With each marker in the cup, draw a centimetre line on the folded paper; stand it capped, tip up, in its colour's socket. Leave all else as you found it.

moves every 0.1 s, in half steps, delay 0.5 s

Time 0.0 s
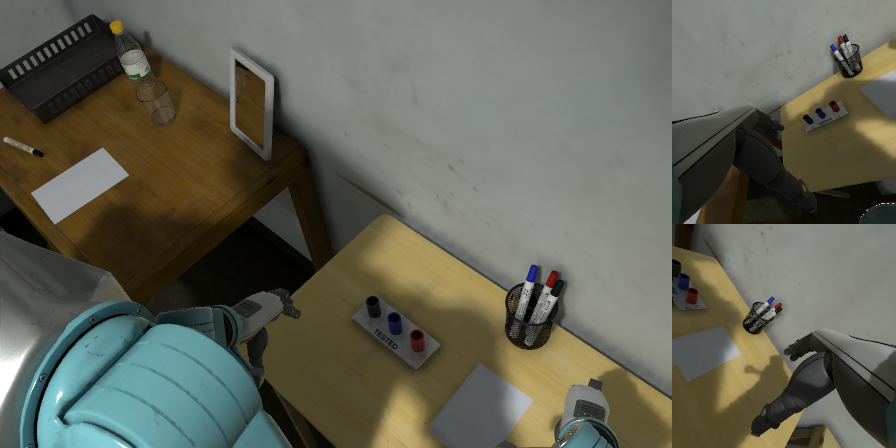C551 R544729330500600500544500590096t515488623i521606624m504606625e485659262 L441717368500600500456500410096t515512623i521394624m504394625e356670348

hold
R490490510505496496500t500506501i500494501m500494500 L499492504499496494500t500494501i500506501m500506500
R477476526512490486500t500511501i500489501m500488500 L498480513499492487500t500489501i500511501m500512500
R459458545522480476500t500511501i500488501m500488500 L497466522499488477500t500489501i500512501m500512500
R442440562532472468500t500512500i500488500m500488500 L498454528499484470500t500488500i500511500m500512500
R434430574538466463500t500512500i500489500m500488500 L496446534498480464500t500488500i500511500m500512500
R433430575541464463500t500512500i500490500m500488500 L498440538499478460500t500488500i500511500m500512500
R442440566538468466500t500512500i500489500m500488500 L496446537499480463500t500488500i500511500m500512500
R453452553531474473500t500511500i500489500m500488500e538472477 L498454530497484469500t500489500i500511500m500512500e473500503
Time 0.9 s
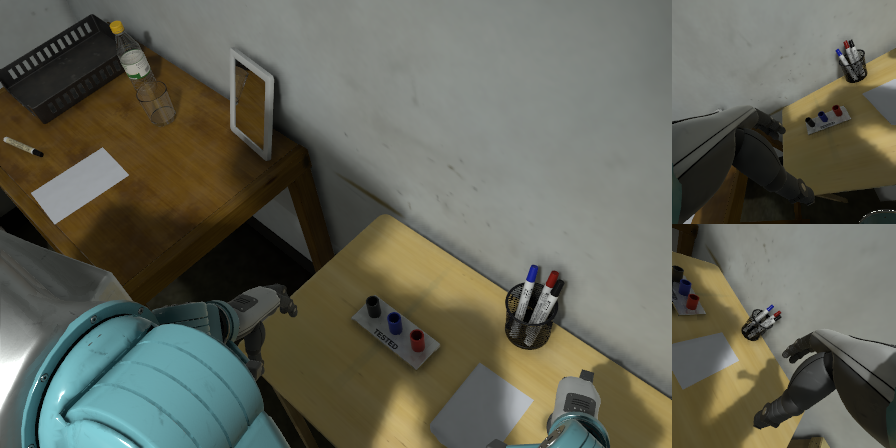C551 R541726333506600506539492592086t515496624i521596626m504598625e483660260 L441715370506600500460502408086t515504624i521404626m504403625e355670348

R463462543525478478500t500510500i500488500m500488500e507496497 L499460526498486474500t500490500i500512500m500512500e481498503
R462462544525476478500t500509500m500489500e450534526 L499460526499486473500t500491500i500511500m500510500e480498501
R452450559531468473500t500508500i500494500m500495500e413556554 L497450532498486464500t500492500i500506500m500505500
R443438568537462467500t500504499i500494499m500498499 L495440538498484457500t500497500i500503500m500503500
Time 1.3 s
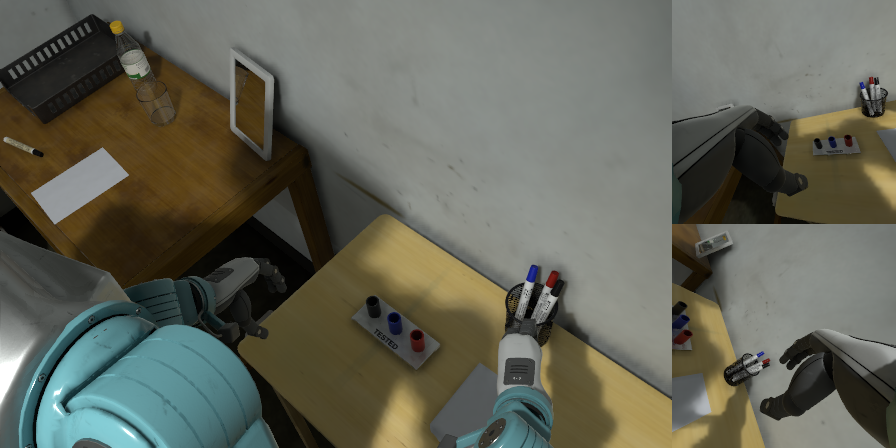C551 R529711349526590535510461592057t515510624i521583626m504583625e478658253 L442703377532595501475509404057t515489625i521418626m504417625e348671347

R441434574538458466500t500499500i500498500m500499500 L497436542498484454500i500502500m500501500
R444436573537456465500t500501500i500498500m500499500 L500436542496486453500t500493498i500506498m500504499
R446436574536454466500t501515496i500491497m500495498 L501436544496486453500t500498500i500501500m500501500
R445434576534454468500t500503500i500500499m500499500 L499434543496488453500t500499500i500499500
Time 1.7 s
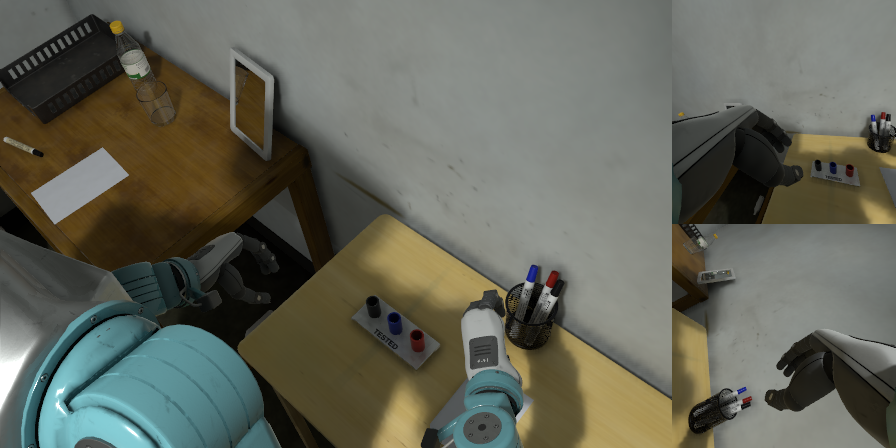C551 R521703360532576556487445582031t515523625i521570626m504568625e478657253 L442694383550586504487512402031t515477625i521432626m504431625e343670348

R442434579529452469500i500503501m500501501 L501434544497490452500e491500503
R444432580526448469500m500502501 L500432546497494452500e493500507
R444430583522446469500 L500430549497496452500e498500506
R444426588518446471500 L503430548499498453500e505500506
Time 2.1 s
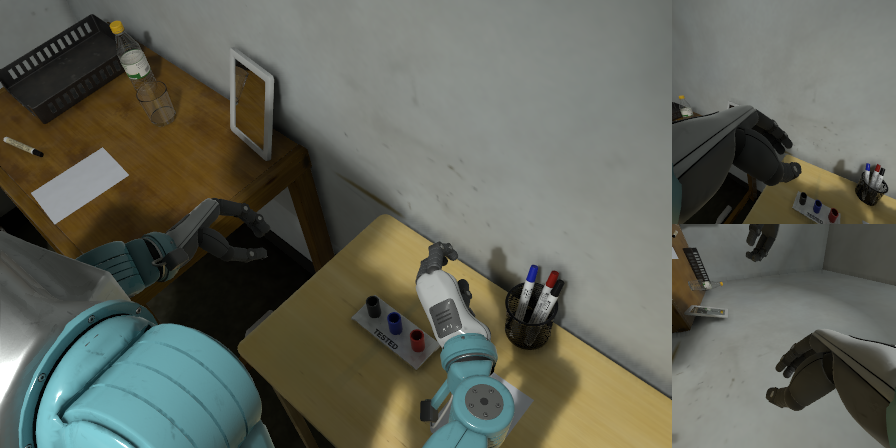C551 R508688376527550583451433556026t515525624i521566625m504567625e467666267 L443679392575566509502511401022t515472624i521436625m504435625e338670347

R441424588511444471500 L502436546499500456500
R443426585508448471500 L501444540499502460500
R455438568503458478500 L502452533498502467500
R470458547500472486500 L502464526499502477500
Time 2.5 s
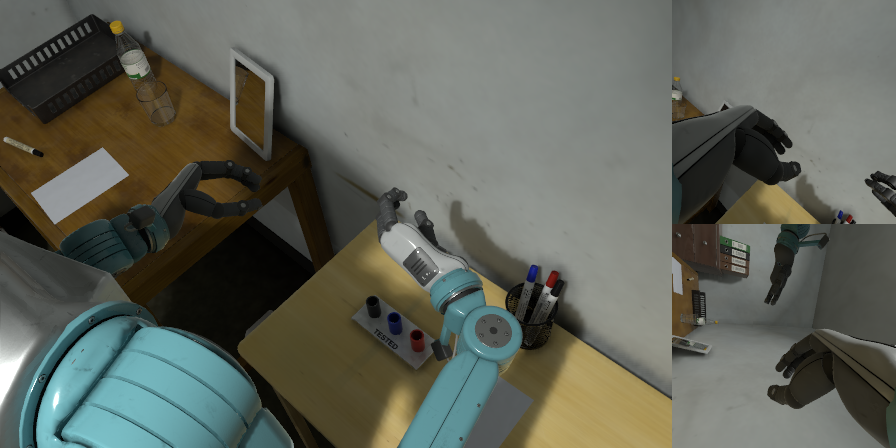C551 R496673393503527596423439519023t515528624i521567626m504566625e476668282 L443664401592537512511506401023t515473624i521434625m504434625e336670347

R485478521500486493500 L501480513499500487500
hold
L500500497500500500500
R500500500
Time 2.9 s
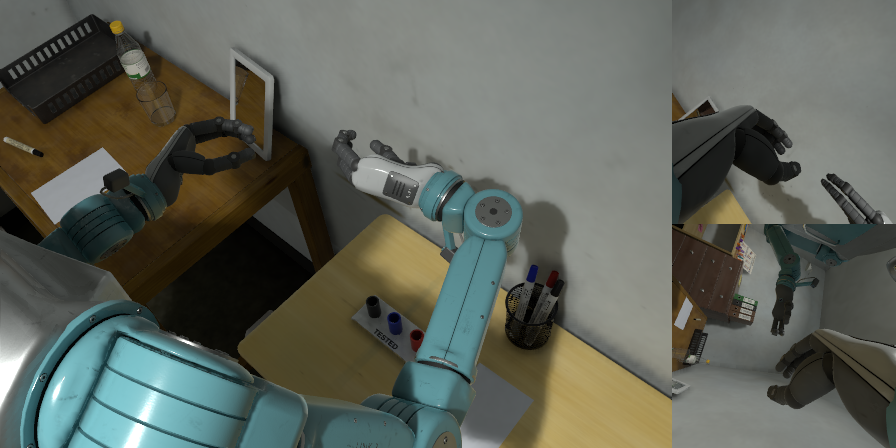C551 R483657411471521593412457483024t515528624i521567626m504566625e490661305 L444650410599508511511501401024t515473624i521434625m504434625e338670349

hold
hold
hold
hold
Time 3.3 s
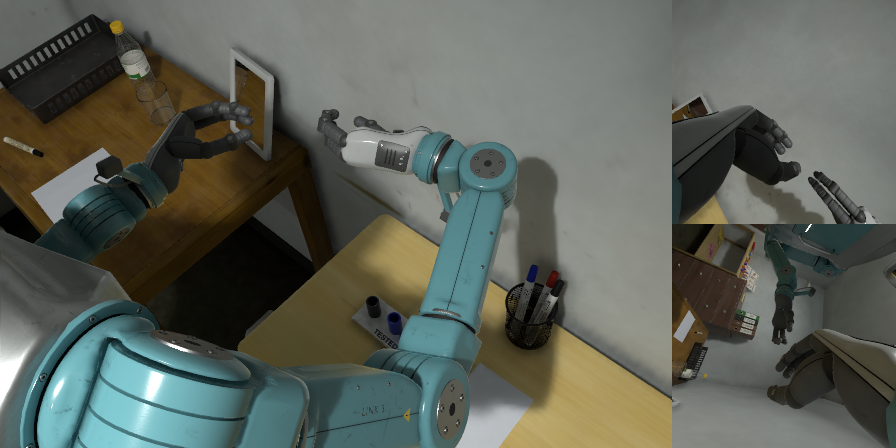C551 R479653415463523590412461474024t515528624i521567626m504566625e493656315 L444646413599500511511500401024t515473624i521434625m504434625e340670349

E512498
E539493
E571487
E594483
E597483
E578486
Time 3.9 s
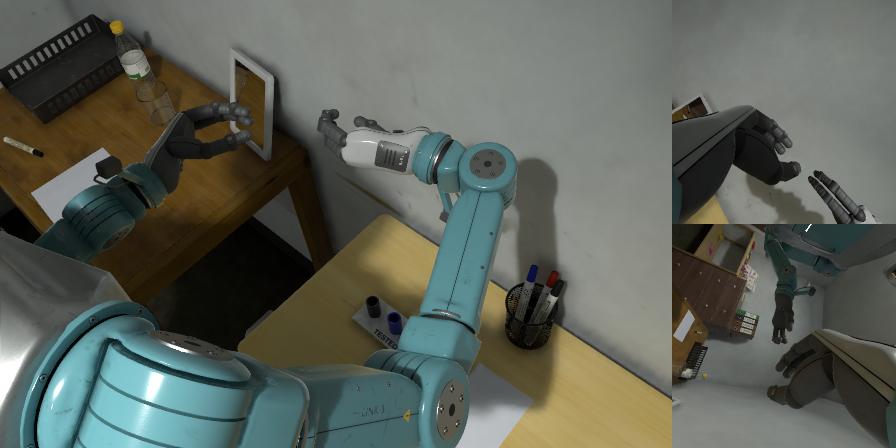C551 R479653415464523590412461474024t515528624i521567626m504566625e493656315 L444646412599500511511500401024t515473624i521434625m504434625e340670349

hold
hold
hold
hold
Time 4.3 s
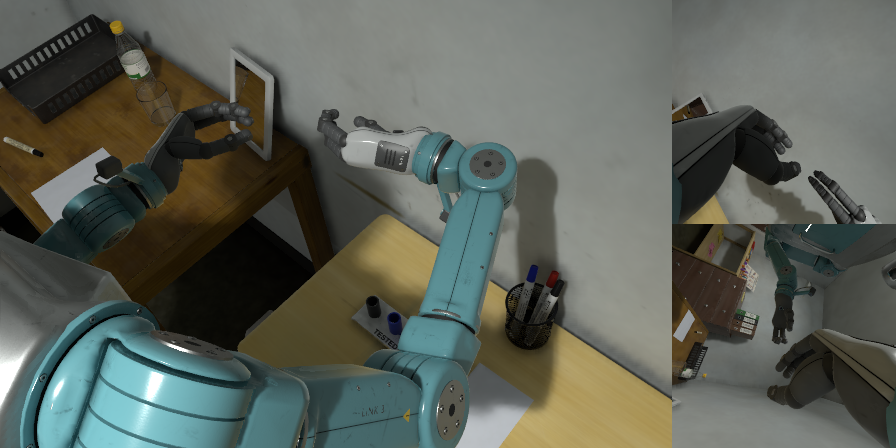C551 R479653415464523590412461474024t515528624i521567626m504566625e493656315 L444646412599500511511500401024t515473624i521434625m504434625e340670349

hold
hold
hold
L500502500
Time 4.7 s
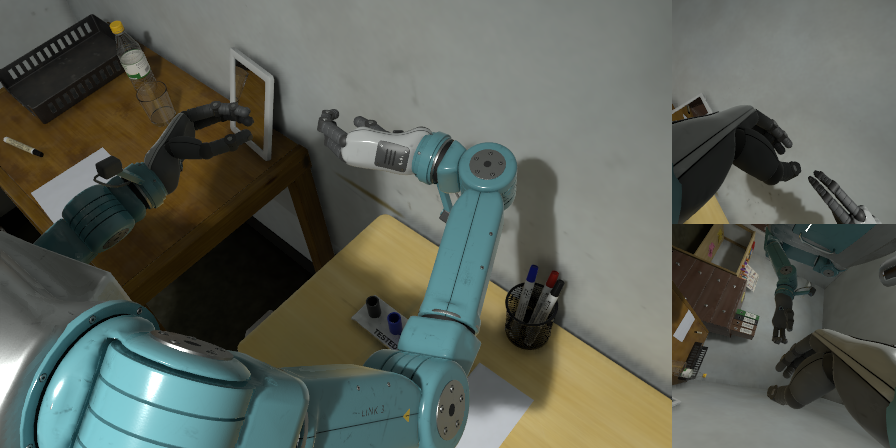C551 R479653415464523590412461474024t515528624i521567626m504566625e493656315 L444646412599500511511500401024t515473624i521434625m504434625e340670349

R500506500 L500506500e499506503
R500514500e496516502 L500514500e499514503
R500524500e493528503 L501524502e499524503
R500532500e492536506 L501532502e501532502
R500540500e494544505 L500540500e500540500
R500546500e493548503 L500546500e501544497
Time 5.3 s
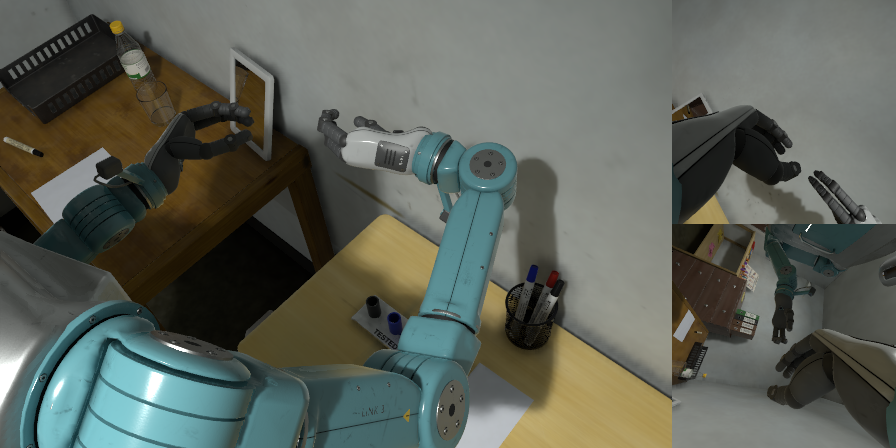C551 R479654415464523590412461474024t515528624i521567626m504566625e493656315 L444647412599500511511500401024t515473624i521434625m504434625e340670349

R500554500e491550504 L500554500e501544493
R500552500e493548503 L500552500e500544496
R501548502e495546504 L500548500e501544497
R501544502e497546504 L500544500e500544500
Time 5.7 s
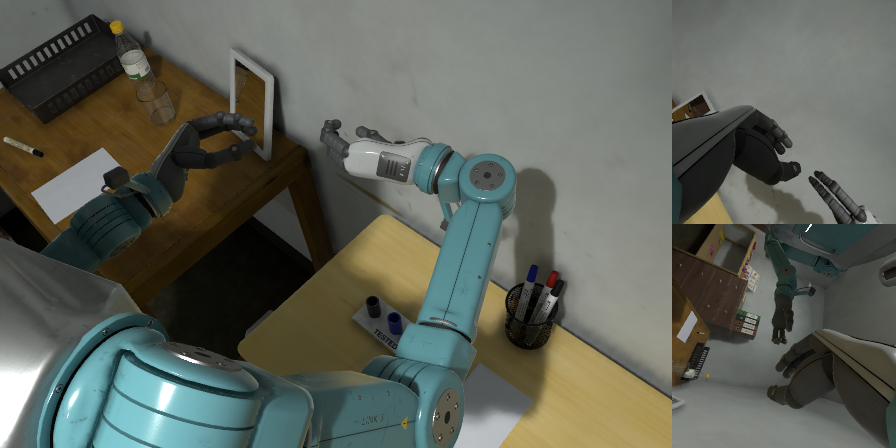C551 R479659415464523590412461474024t515528624i521567626m504566625e492661316 L444652413599500511511500401024t515473624i521434625m504434625e339674350

R498544501e496546502 L500544500e500544500
R498540501e498546501 L500540500e501542502
R500542500e498546501 L500542500e501542502
R500542500e499546503 L500540500e501544502
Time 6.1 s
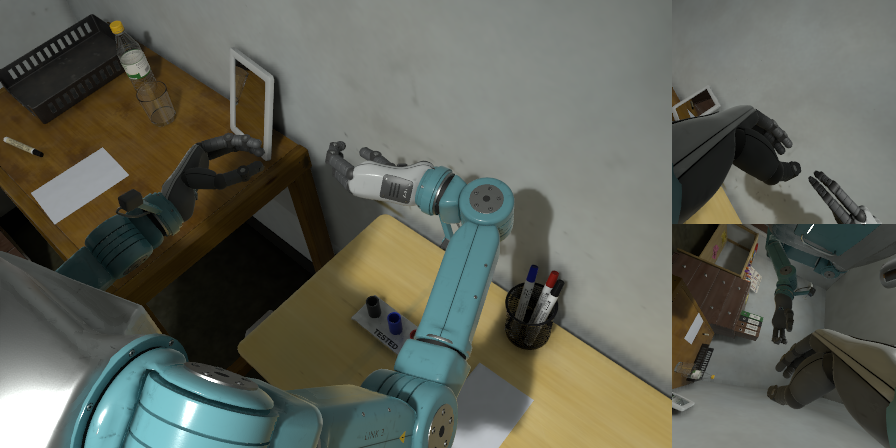C551 R479670415464523590412461474024t515528624i521567626m504566625e490671317 L444663413599500511511500401024t515473624i521434625m504434625e340683349

R500544500e498548501 L500544500e500544500
R500542500e498548501 L500542500e501544502
R500544500e498548501 L500544500e500544500
R500544500e499548503 L500544500e500544500
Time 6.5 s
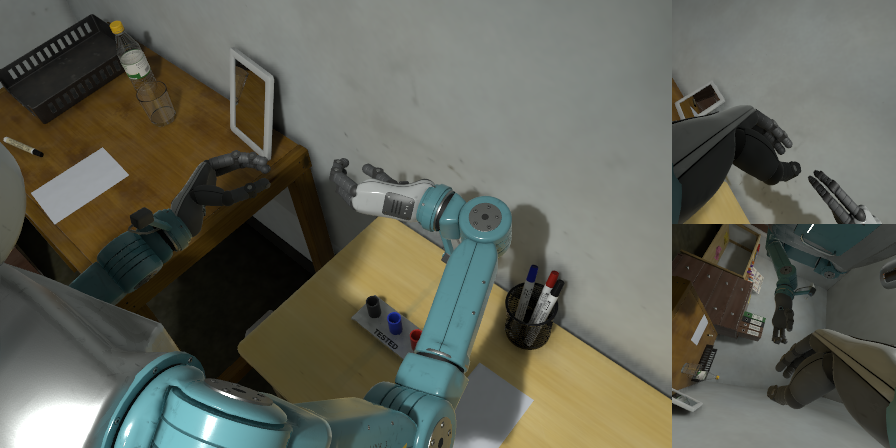C551 R479679415464523590412461474024t515528624i521567626m504566625e490681317 L444672413599500511511500401024t515473624i521434625m504434625e340692349

R500546500e499548503 L500546500e502544499
R500544500e501548502 L500544500e500544500
R500544500498500501500e501548502 L500544500e502544499
R502542499e501548502 L500542500e501544502
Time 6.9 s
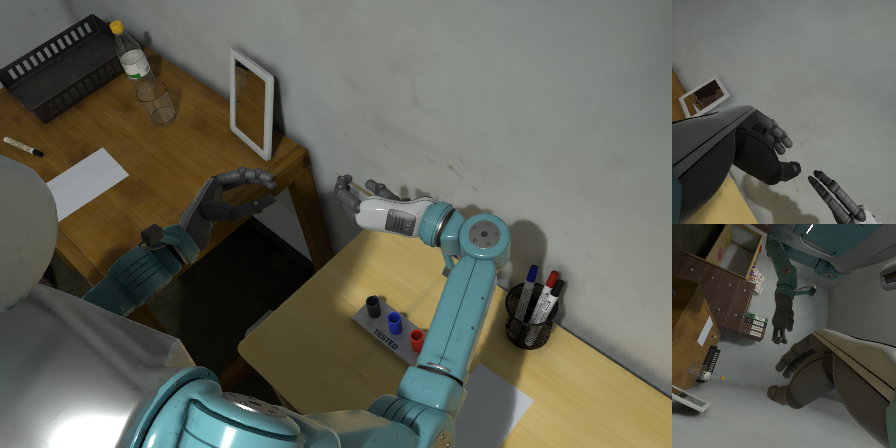C551 R479688415464523590412461474024t515528624i521567626m504566625e489691317 L444681413599500511511500401024t515473624i521434625m504434625e340702349

R500544500e499548503 L500544500e501544502
R500544500e499548503 L500544500e500544500
R500544500e499548503 L500546500e502544499
R500542500e501548502 L500544500e502544499
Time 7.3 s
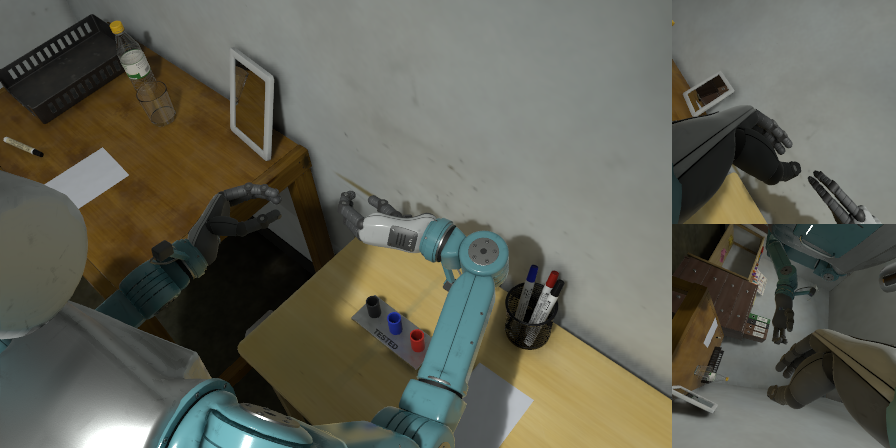C551 R479698415464523590412461474024t515528624i521567626m504566625e489701318 L444690413599500511511500401024t515473624i521434625m504434625e340711349

R500542500e501548502 L500542500e501544502
R500544500e501548502 L500542500e501544502
R500542500e501548502 L500542500e501544502
R500542500e501550502 L500542500e502544499
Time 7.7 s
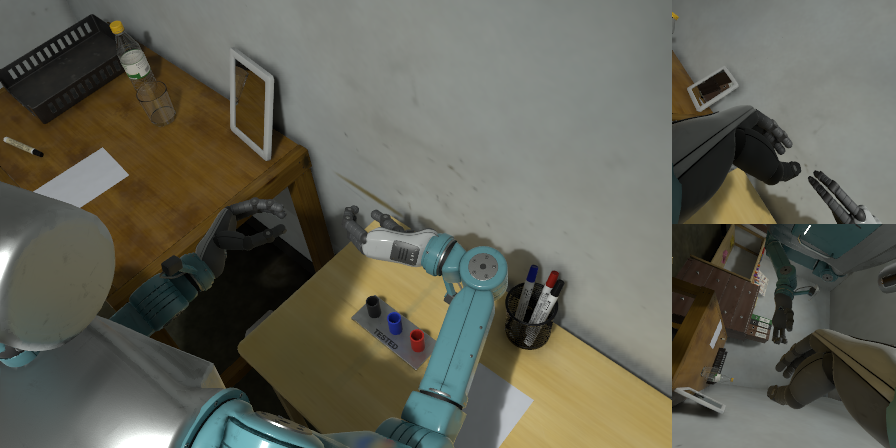C551 R479707415464524590412460475024t515528624i521567626m504566625e489711318 L444700413599500511511500401024t515473624i521434625m504434625e340720349

R500546500e499550503 L500544500e502544499
R500544500e498550501 L500544500e502544499
R500538500e501548502 L500538500e501542502
R500528500502500499500e504546503 L500530500e501542506
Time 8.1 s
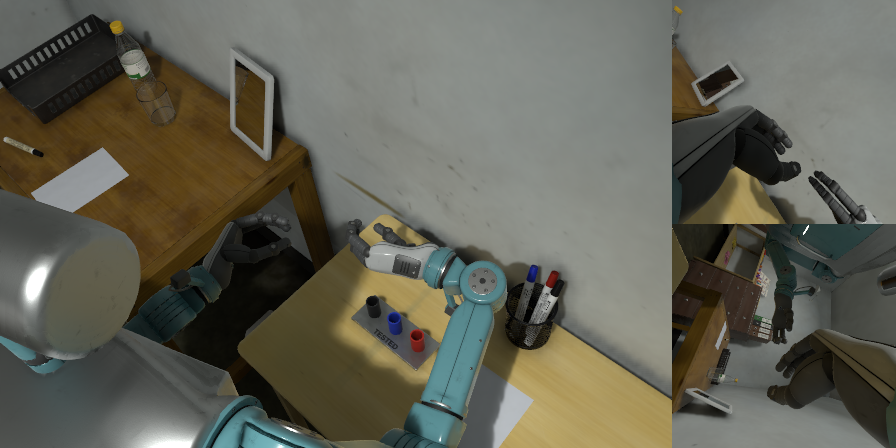C551 R479716415464524590412460475024t515528624i521567626m504566625e489721318 L444709413599500511511500401024t515473624i521434625m504434625e340729349

R500520500e503536501 L500520500e501532506
R500512500e501520502 L500512500e501518502
L499504498e500504500
hold
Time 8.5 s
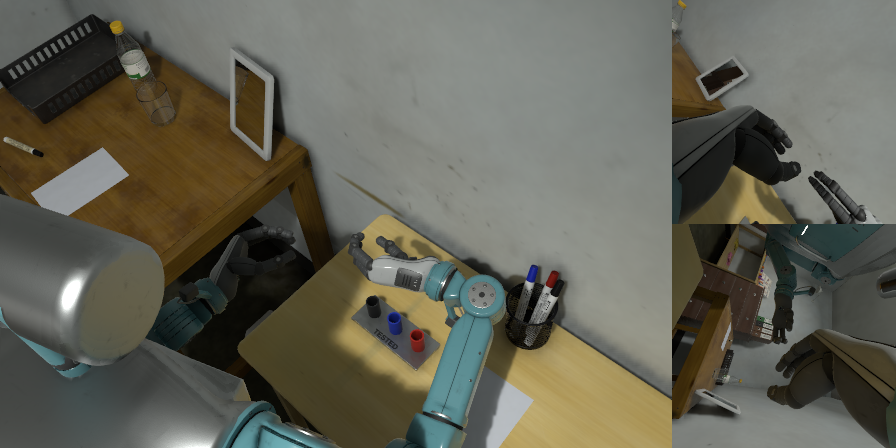C551 R479725415464524590412460475024t515528624i521567626m504566625e489732318 L444718413599500511511500401024t515473624i521434625m504434625e340738348

L500502500
R500502500
hold
hold
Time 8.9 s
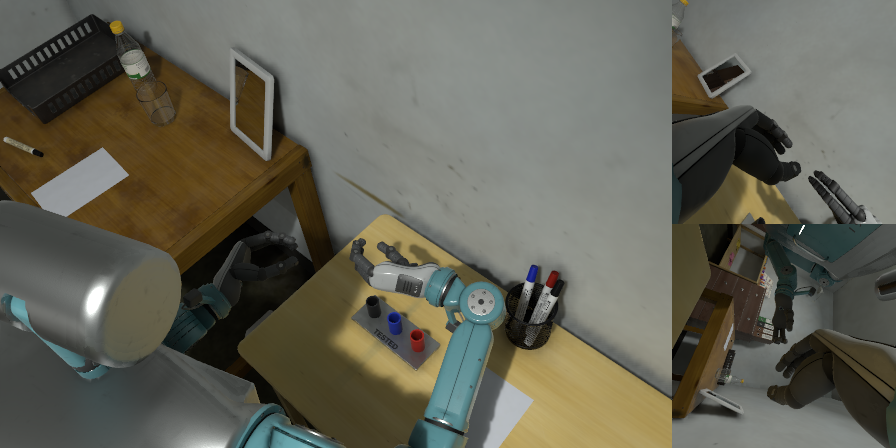C551 R479728415464523590412461474024t515528624i521567626m504566625e490739319 L444721413599500511511500401024t515473624i521434625m504434625e340745349

B501495498
B502485492
B503472485
B504459479
B505449474
B505442471
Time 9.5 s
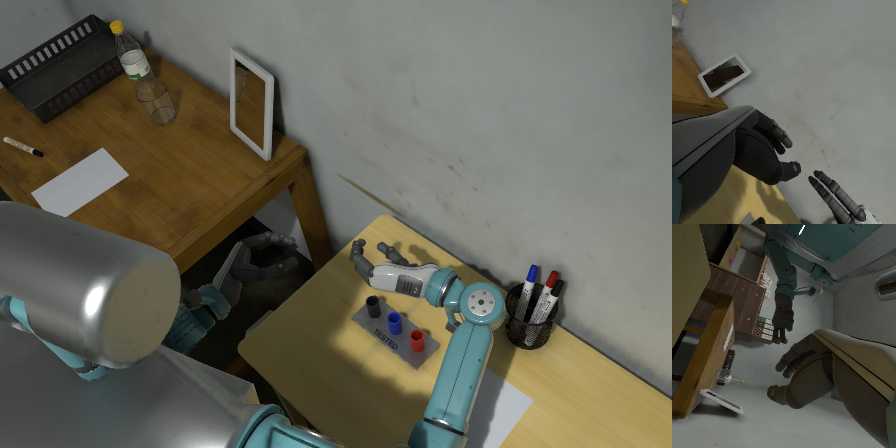C551 R479728415464523590412461474024t515528624i521567626m504566625e490739319 L444721413599500511511500401024t515473624i521434625m504434625e340745349

B506439469
B506438468
B505441469
B505448473
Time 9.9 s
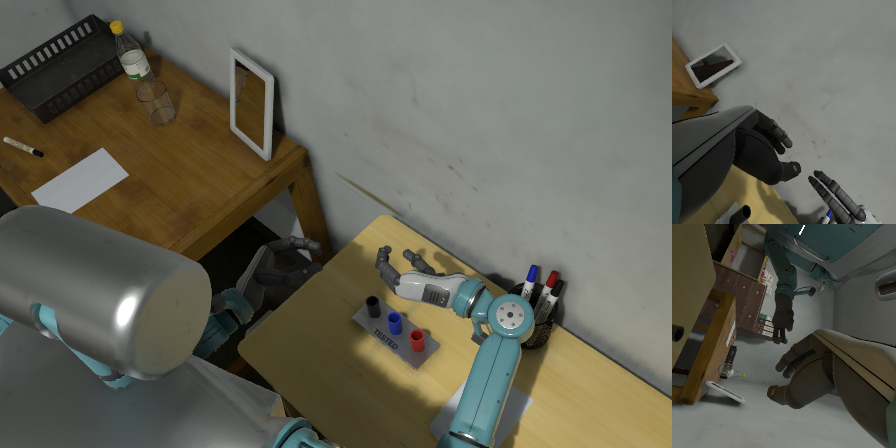C551 R494728408467523592411461478024t515528624i521567626m504566625e500739311 L458721407600500507507500400024t515473624i521434625m504434625e352745348

B504457478
B503468483
B502481490
hold
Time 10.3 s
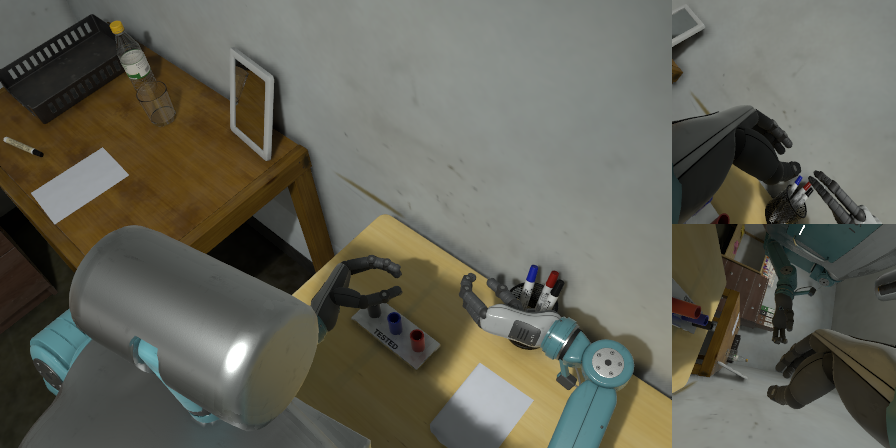C551 R527728389476523594409461486024t515528624i521567626m504566625e524739292 L492721391600500497497500400024t515473624i521434625m504434625e380745342

hold
hold
hold
hold
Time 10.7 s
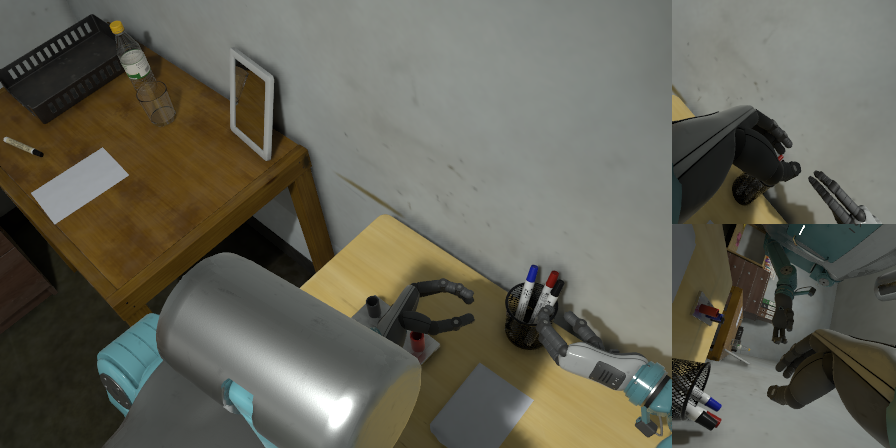C551 R551728373483523596408461493024t515528624i521567626m504566625e541739276 L516721377600500490490500400024t515473624i521434625m504434625e401745336

hold
R498500501490508500500 L502502503
R500500503479516499500 L505504504
R501500504468528497500 L506506505
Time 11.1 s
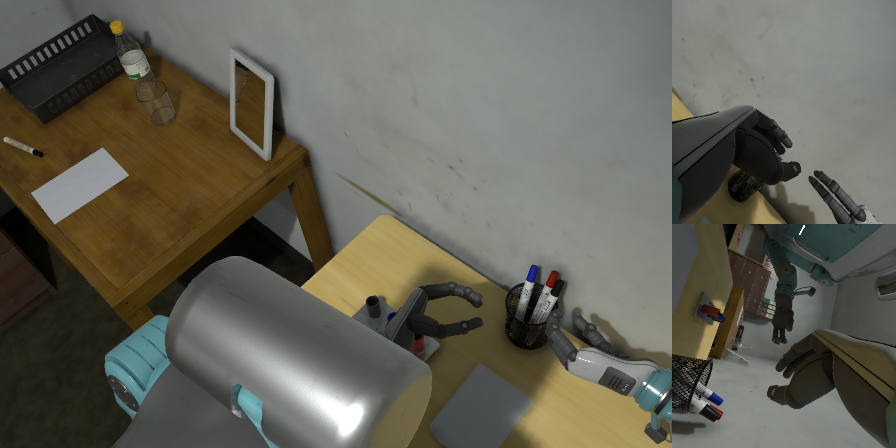C551 R552728372483523596408461493024t515528624i521567626m504566625e542739275 L517721377599500490490500401024t515473624i521434625m504434625e402745336

R502500509462538497500 L506506505
R500502510465548494500 L506504505
R500502510475554491500e467514483 L506504505
R502506509496556488500e440522481 L505506506
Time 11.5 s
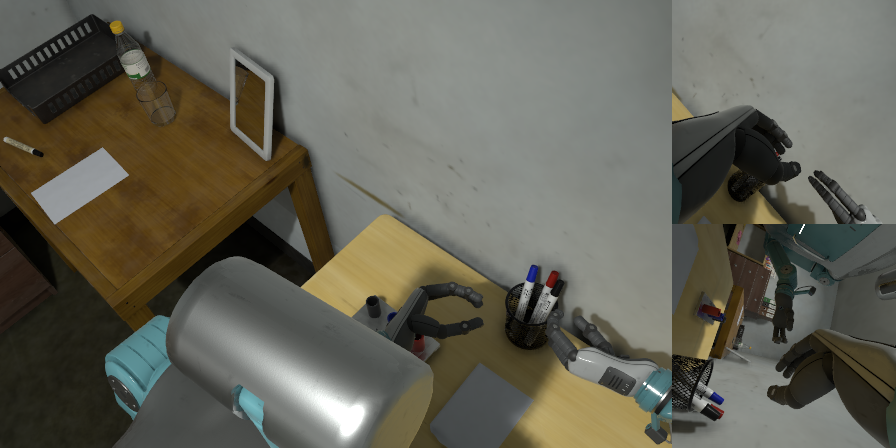C551 R552728372485525596408461496024t515528624i521567626m504566625e542739275 L518721377599500490490500401024t515473624i521434625m504434625e402745336

R503510510513552485500e437522468 L505506506
R505514509532534483500e453514453 L506504505
R508516507543512484500e478504452 L509504505
R514520505540490489500e502498470 L506506505
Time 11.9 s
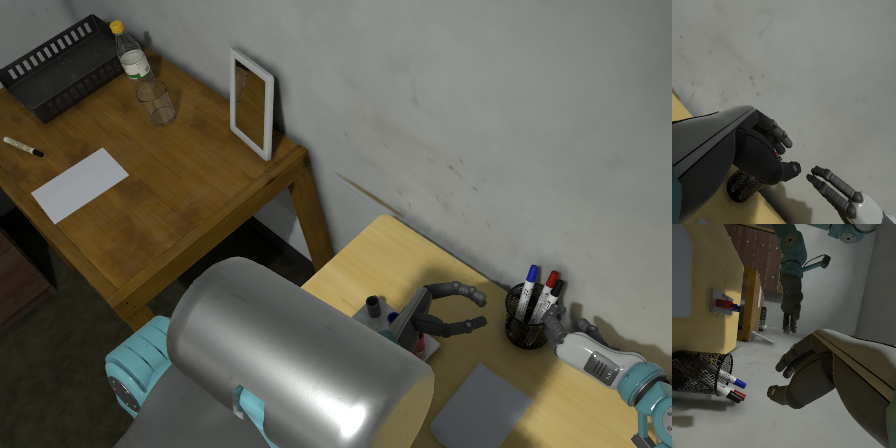C551 R554729373510548587410466529024t515528624i521567626m504566625e542740270 L519722378599500490490500401024t515473624i521434625m504434625e404745337

R518518504532476493500e510498503 L505506504
R519510505525462496500e523496530 L504504505
R516506505514450499500e545488551 L506504505
R518502507504442502500 L508506507
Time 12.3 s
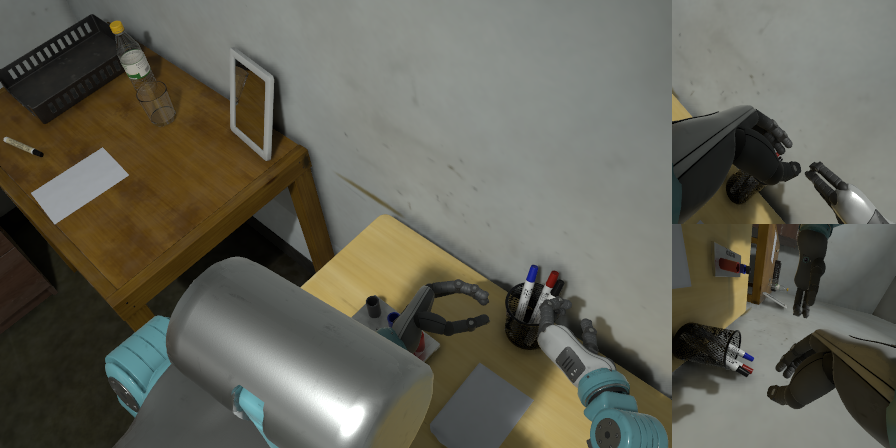C551 R555731375543540581422471555024t515528624i521567626m504566625e531744263 L520723379599500490490500401024t515473624i521434625m504434625e405745337

R518502507491440505500 L508506507
R513508513484450505500 L506504505
R507520522485466504500 L506504505
R499534534491480502500 L505506506500502500500
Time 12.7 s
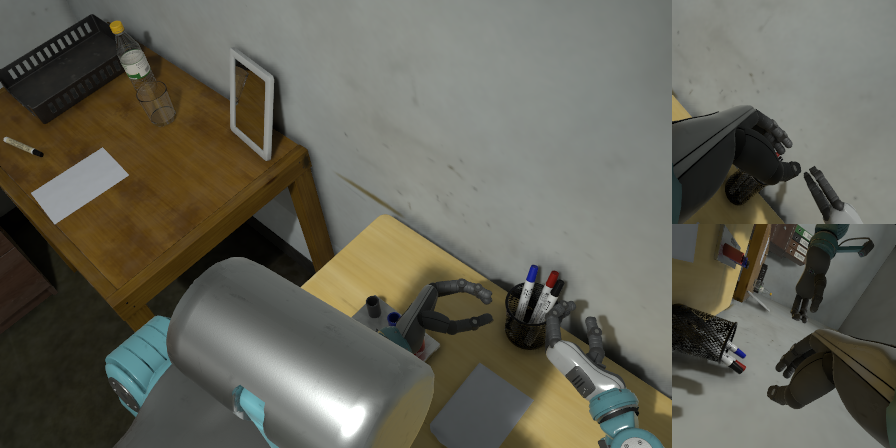C551 R558734376531517593414464535024t515528624i521567626m504566625e532744262 L521724380599500490490500401024t515473624i521434625m504434625e406745338

R493544541 L505506506
R492544542 L505506506
R493536533 L506504505
R496522521 L505504504
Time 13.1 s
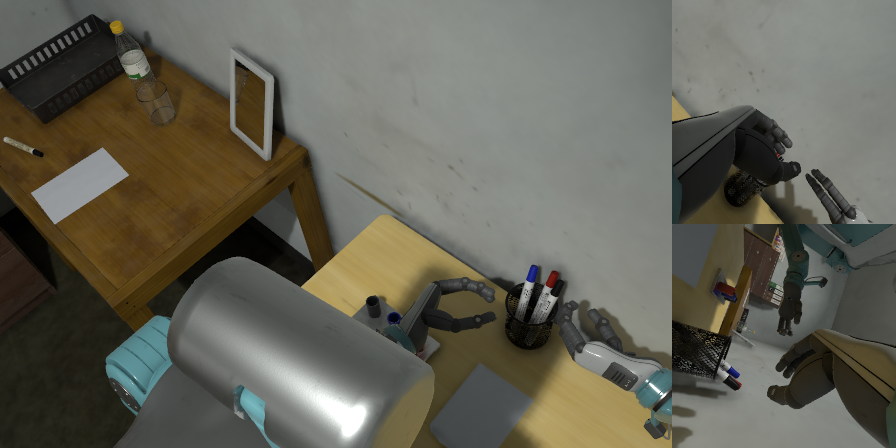C551 R560735378492520598408462501024t515528624i521567626m504566625e548737275 L523725381599500490490500401024t515473624i521434625m504434625e407746339

R499512508
hold
L500500500
hold
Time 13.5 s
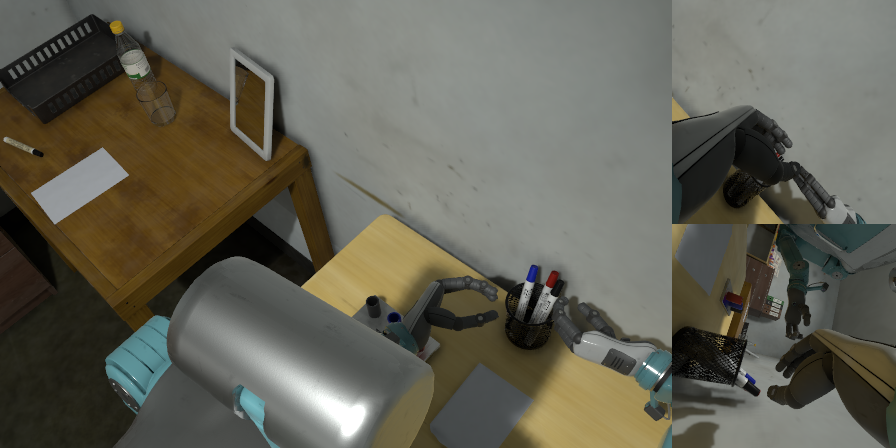C551 R558743386483523596408461493024t515528624i521567626m504566625e550732286 L524727382599500489489500401024t515473624i521434625m504434625e408746340

hold
R499502506
R498506514
R496510524
